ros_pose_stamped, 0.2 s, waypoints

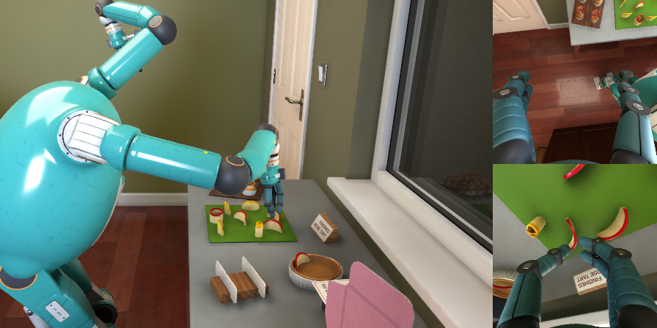R 584 -152 69, 13 -10 -99, 64 77 0, 13, tips 0 -16 145, 12 14 147, -12 15 146. L 244 429 416, 35 -14 -93, -38 -92 0, 126, tips 0 75 145, 12 -74 147, -12 -74 147. Base. Camera 15 -1357 634, 35 89 -30, 94 -35 5
right_pose: {position: {x: 0.5835, y: -0.1524, z: 0.0690}, orientation: {x: 0.340, y: 0.937, z: -0.026, w: 0.079}}
right_gripper: {position: 0.0130}
right_thumb: {thumb_x: 0.0000, thumb_y: -0.0155, thumb_z: 0.1451}
right_index: {index_x: 0.0115, index_y: 0.0143, index_z: 0.1469}
right_middle: {middle_x: -0.0115, middle_y: 0.0148, middle_z: 0.1462}
left_pose: {position: {x: 0.2435, y: 0.4288, z: 0.4155}, orientation: {x: 0.963, y: -0.192, z: 0.186, w: 0.036}}
left_gripper: {position: 0.1261}
left_thumb: {thumb_x: 0.0000, thumb_y: 0.0752, thumb_z: 0.1454}
left_index: {index_x: 0.0115, index_y: -0.0741, index_z: 0.1465}
left_middle: {middle_x: -0.0115, middle_y: -0.0741, middle_z: 0.1465}
base: {forward: 0.0000, left: 0.0000, turn_left: 0.000}

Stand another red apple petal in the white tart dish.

right_pose: {position: {x: 0.5834, y: -0.1524, z: 0.0598}, orientation: {x: 0.340, y: 0.937, z: -0.027, w: 0.077}}
right_gripper: {position: 0.0132}
right_thumb: {thumb_x: 0.0000, thumb_y: -0.0153, thumb_z: 0.1455}
right_index: {index_x: 0.0115, index_y: 0.0143, index_z: 0.1466}
right_middle: {middle_x: -0.0115, middle_y: 0.0144, middle_z: 0.1466}
left_pose: {position: {x: 0.2433, y: 0.4286, z: 0.4153}, orientation: {x: 0.963, y: -0.191, z: 0.186, w: 0.036}}
base: {forward: -0.0001, left: -0.0002, turn_left: 0.000}
